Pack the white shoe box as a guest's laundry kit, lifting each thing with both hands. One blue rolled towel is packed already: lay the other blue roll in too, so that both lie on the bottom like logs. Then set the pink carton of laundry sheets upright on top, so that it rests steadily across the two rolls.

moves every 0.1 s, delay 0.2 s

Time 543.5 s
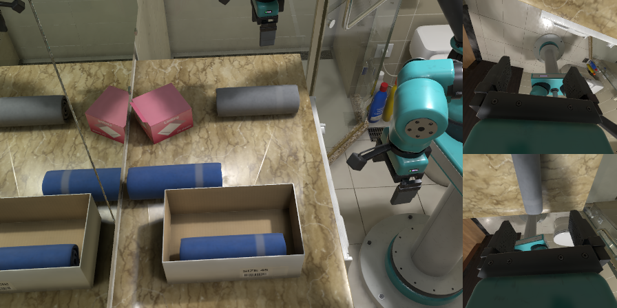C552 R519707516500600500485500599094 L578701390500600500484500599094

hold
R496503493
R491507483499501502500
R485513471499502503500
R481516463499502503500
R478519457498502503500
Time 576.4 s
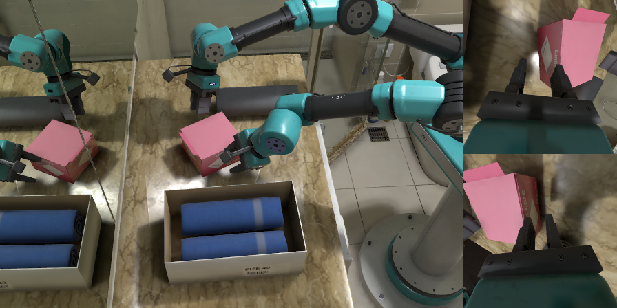C552 R475754487486590458445528579022 L498755443444580521474459587045

R501508494 L496508505
R502504493 L496504505
R503502494 L496502506
R504502493 L497503506
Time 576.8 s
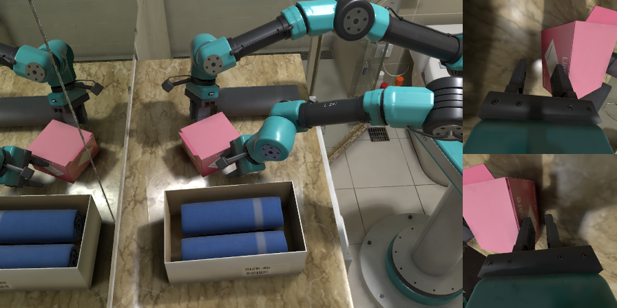C552 R475759484486590458445528579022 L496761444444580521474459587045

R504503493 L497503507
hold
R503503494
hold
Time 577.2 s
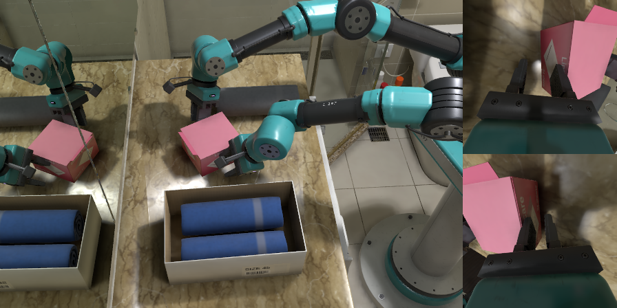C552 R475760483485590459445527579020 L495761445443580521474459587043

hold
R503497494 L498497505
R503491495 L499491505
R504482495 L500482505
R504477495 L500476505
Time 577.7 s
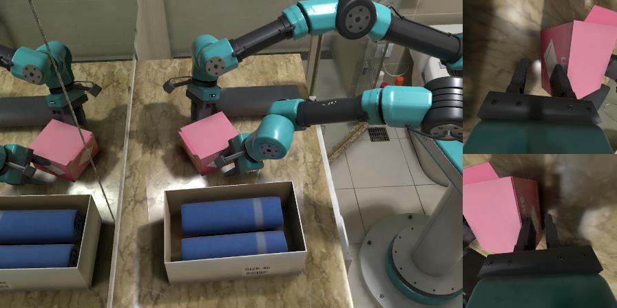C552 R475758483485590459445527579020 L495760445444580521474459587043

R506470493 L502469504
R507467492 L503467502
R510466488 L505465499500501500500
R512468485499500499500 L507466495
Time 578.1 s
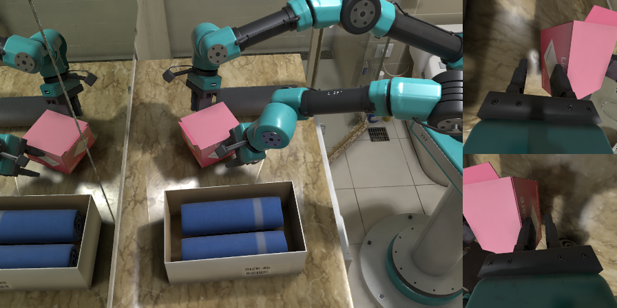C552 R476747483485590459445527579019 L496750445444580521474459587043

R515469480499501499500 L509468489500502501500
R517474475499502499500 L509473484501504500500
R519479470500504499500 L508479478501505500500
R519484466499505499500 L507484473500506500500
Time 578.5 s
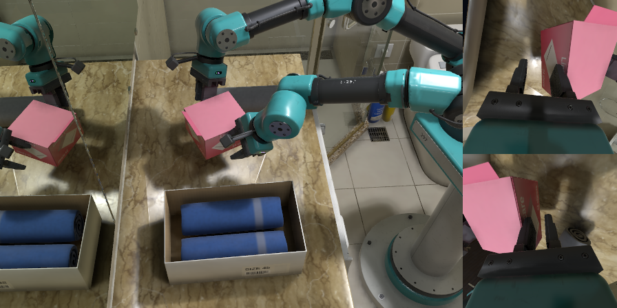C552 R481734479484590459447527580020 L500736440444580521476459588043

R518488465499506499500 L505487472500507500500
R517491468499506499500 L504490475501507500500
R515493472499504499500 L503493479501505501500
R511496478499502499500 L502496487500504501500
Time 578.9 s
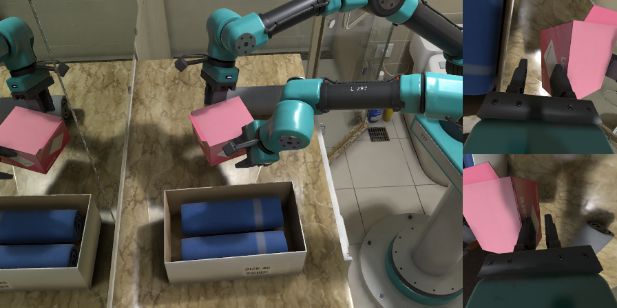C552 R487727467481590461454527585020 L503729427447580526483460590043

R507498486499501499500 L500497496
hold
L499500505
hold
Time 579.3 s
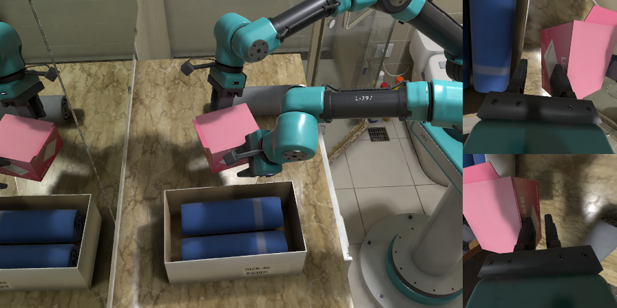C552 R491725461479590462458527587020 L505727420447580529488460591043

hold
R505501487500500499500 L500500497501502500500
R508501480500502499500 L501500489501503500500
R511501470499503500500 L502501479500504500500
R513501465499504500500 L503501474500505501500
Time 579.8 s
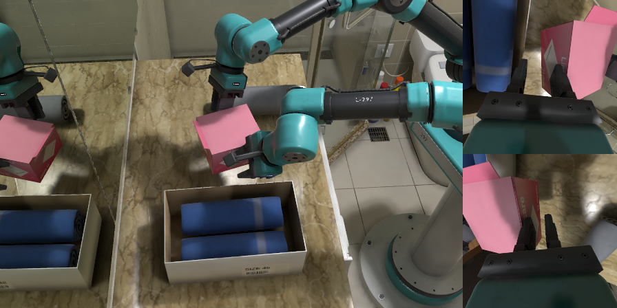C552 R491725459479590462459527587020 L505727418448580530489459591043

R516501459499505499500 L504501467501506500500
R517501457499506499500 L504501465501507500500
R517501456499506500500 L504501464501507500500
R517501456499505500500 L504501464501506500500
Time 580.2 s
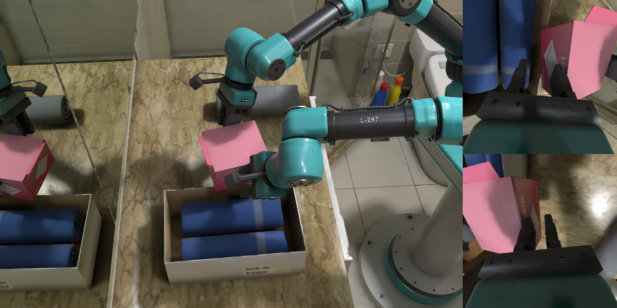C552 R496726446476590464466527590020 L507728404450580533496460591043

R517501456499505499500 L504501465501506500500
R517501456499505499500 L504501466500507500500
R516503458499505500500 L503502467500506500500
R514504461500505500500 L502505471501505501500
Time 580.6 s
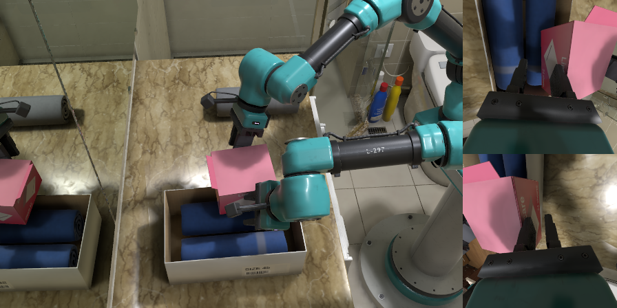C552 R503726430473590466475527593020 L510728387454580538504459591043

R510507468500504500500 L501508478501504501500
R507512475499502499500 L499511486501503500500
R502515485 L496515495501502500500
R500516490 L496516501
